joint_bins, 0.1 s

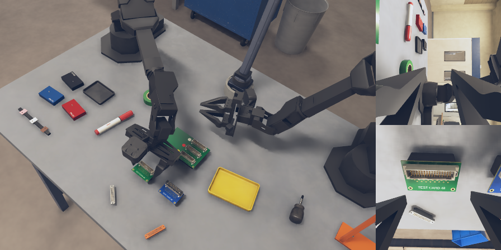R joints 53 44 58 -21 67 57, 470 -42 57, 39 -2 -92, -2 100 -4, 66. L joints 69 19 130 -5 -55 -92, 231 -11 121, 30 -95 -7, -6 -9 99, 26. Camera 780 241 811, -54 -29 -79, -57 82 9

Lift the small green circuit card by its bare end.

128 128 128 127 128 130 255 128 128 128 128 128 128 100
